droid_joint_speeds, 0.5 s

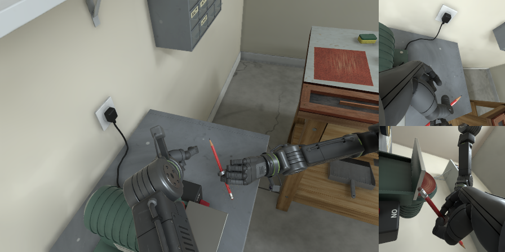R joints -20 39 -8 123 12 11 -30, 470 -206 153, 98 1 -19, 11 78 61, 0, tips 15 29 90, 16 45 92, 5 38 54, -8 35 49, -18 34 44. L joints 89 6 -88 67 114 -48 75, 540 -190 266, -51 -78 -37, -77 22 61, 13, tips 14 -22 90, 14 -58 92, 5 -36 62, -9 -34 56, -18 -33 50. Torso joints 806. Camera 431 153 719, 19 -66 -72, -98 -20 -8

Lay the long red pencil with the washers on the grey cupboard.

[-0.05, -0.01, -0.03, 0.17, 0.05, -0.81, 0.08, 1.00, 0.000, 0.000, 0.000, 0.000, 0.000, 0.000, 0.000, 0.000, 0.000, 0.000, 0.000, 0.000, 0.000, 0.000, 0.000, 0.02, -0.02, 0.03, -0.09, 0.02, -0.07, -0.05, 0.84, 0.000, 0.000, 0.000, 0.000, 0.000, 0.000, 0.000, 0.000, 0.000, 0.000, 0.000, 0.000, 0.000, 0.000, 0.000, 0.000]
